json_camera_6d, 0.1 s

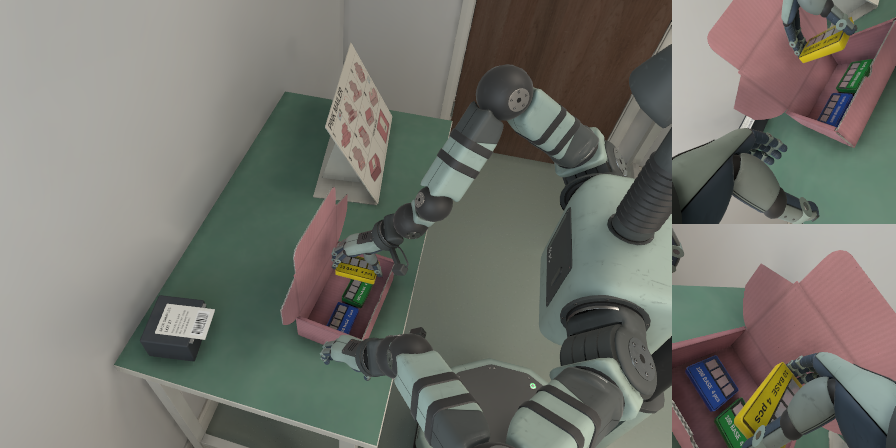R 46 99 1097, -2 65 76, -97 -19 14, 81, tips 13 -12 103, 17 89 104, 3 87 106, -11 87 103. L 29 276 969, -1 65 76, 80 46 -39, 68, tips 12 1 104, 18 -79 105, 3 -80 106, -11 -80 102. Base. Camera 1830, 0 -65 -76
{"right": {"position": [0.046, 0.099, 1.097], "rotation": [-0.239, 0.731, -0.640, -0.971, -0.195, 0.140], "gripper": 0.081, "thumb": [0.013, -0.012, 0.103], "index": [0.017, 0.089, 0.104], "middle": [0.003, 0.087, 0.106], "ring": [-0.011, 0.087, 0.103]}, "left": {"position": [0.029, 0.276, 0.969], "rotation": [0.596, -0.607, 0.526, 0.803, 0.455, -0.386], "gripper": 0.068, "thumb": [0.012, 0.001, 0.104], "index": [0.018, -0.079, 0.105], "middle": [0.003, -0.080, 0.106], "ring": [-0.011, -0.080, 0.102]}, "base": [0.000, 0.000, 0.000]}

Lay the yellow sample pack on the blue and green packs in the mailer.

{"right": {"position": [0.038, 0.121, 1.093], "rotation": [-0.273, 0.718, -0.641, -0.962, -0.226, 0.156], "gripper": 0.073, "thumb": [0.011, -0.001, 0.106], "index": [0.017, 0.086, 0.105], "middle": [0.003, 0.081, 0.105], "ring": [-0.011, 0.083, 0.104]}, "left": {"position": [0.029, 0.276, 0.969], "rotation": [0.596, -0.607, 0.526, 0.803, 0.455, -0.386], "gripper": 0.068, "thumb": [0.012, 0.001, 0.104], "index": [0.018, -0.079, 0.105], "middle": [0.003, -0.079, 0.106], "ring": [-0.011, -0.080, 0.102]}, "base": [0.000, 0.000, 0.000]}
